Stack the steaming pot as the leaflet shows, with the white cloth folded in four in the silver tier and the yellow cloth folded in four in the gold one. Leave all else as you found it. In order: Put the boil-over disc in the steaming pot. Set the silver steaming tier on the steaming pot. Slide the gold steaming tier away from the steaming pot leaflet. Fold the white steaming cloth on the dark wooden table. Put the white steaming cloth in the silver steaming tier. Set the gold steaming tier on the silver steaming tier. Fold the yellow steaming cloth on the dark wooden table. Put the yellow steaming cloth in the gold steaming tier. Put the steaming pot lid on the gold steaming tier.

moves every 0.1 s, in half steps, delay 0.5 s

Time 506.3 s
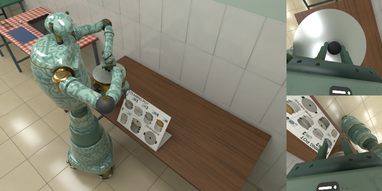C546 R463772504500600500406500465042e453707434 L429788604487588545596500528039e428713646

L500510500
L500504500
L499502498
hold
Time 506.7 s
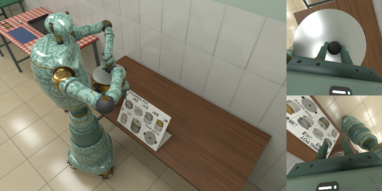C546 R463772504500600500406500465042e453707434 L429791604487588545596500528039e428716645

hold
hold
hold
L500500500
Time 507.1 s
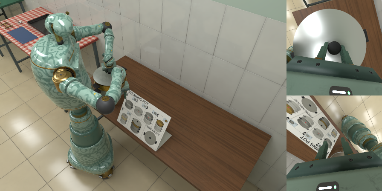C546 R463772504500600500406500465042e453707434 L429794604487588545596500528039e428719645

L500502500
L498504501
hold
L497504499501500502523
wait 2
L500498500498500501500
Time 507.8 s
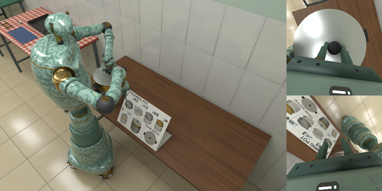C546 R463772504500600500406500465042e453707434 L429794604487588545596500528039e428719645

L500496500
L498486501
L498472501
L500448500
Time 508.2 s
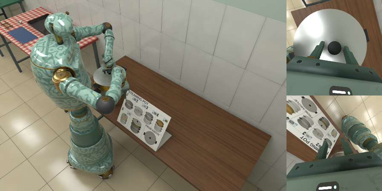C546 R463772504500600500406500465042e453707434 L429795603488588546596499528062e428720645

L502428499
L507420497
L514418496e499436498
L522422494
